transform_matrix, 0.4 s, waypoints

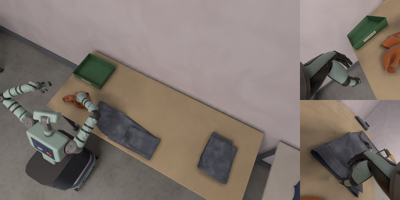R 542 -104 840, 0 -4 -100, 0 -100 4, 44, tips 13 11 104, 18 68 105, 3 68 105. L 462 314 1020, 0 -1 -100, -99 -16 0, 43, tips 13 -12 105, 18 -67 105, 3 -68 105. Base. Camera 56 -943 2741, 39 20 -90, 48 -88 2
right matrix: 1.000 -0.004 -0.001 0.542 -0.005 -0.999 -0.037 -0.104 -0.001 0.037 -0.999 0.840; gripper: 0.044; thumb: 0.013 0.011 0.104; index: 0.018 0.068 0.105; middle: 0.003 0.068 0.105
left matrix: 0.164 -0.986 0.004 0.462 -0.986 -0.164 -0.009 0.314 0.009 -0.002 -1.000 1.020; gripper: 0.043; thumb: 0.013 -0.012 0.105; index: 0.018 -0.067 0.105; middle: 0.003 -0.068 0.105
base: 0.000 0.000 0.000

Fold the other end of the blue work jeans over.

right matrix: 1.000 -0.004 0.003 0.543 -0.004 -0.998 -0.063 -0.103 0.003 0.063 -0.998 0.821; thumb: 0.013 0.011 0.105; index: 0.018 0.067 0.105; middle: 0.003 0.067 0.105
left matrix: 0.164 -0.986 0.004 0.462 -0.986 -0.164 -0.008 0.314 0.008 -0.002 -1.000 1.020; gripper: 0.044; index: 0.017 -0.067 0.105; middle: 0.003 -0.067 0.105
